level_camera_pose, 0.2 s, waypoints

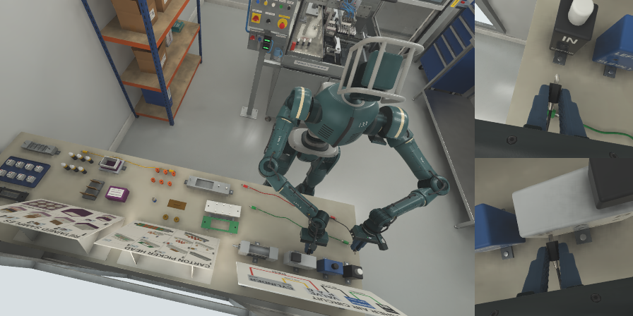R 443 1045 147, 5 90 -44, -97 15 19, 15. L 660 1019 159, -9 90 -42, -99 -2 17, 15. Base. Camera 1099, 9 85 51, 99 -10 0
R611761287505590456403515519015 L665755290491590458401498517015 B500500500

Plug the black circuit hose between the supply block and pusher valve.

R610761285505589455403515519000 L665755290491590458401498517000
